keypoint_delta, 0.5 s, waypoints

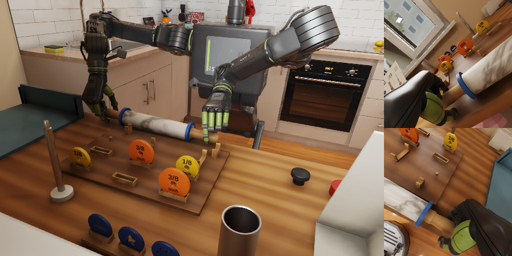R -256 351 798, 30 91 27, -35 37 -86, 22, tips 15 21 124, 15 73 126, 6 44 74, -10 41 65, -22 39 59. L 63 353 656, -3 91 -42, 32 40 86, 21, tips 15 -22 124, 15 -73 126, 7 -43 74, -10 -40 66, -22 -39 59. Camera 378, 2 44 90, 100 -4 0

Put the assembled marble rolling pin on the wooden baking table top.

R500494499506494516494507486t500488500i500511500m501499501r500499500l501500500 L501496503513515533488484467t501530498i500489500m500500500r500500500l500500500
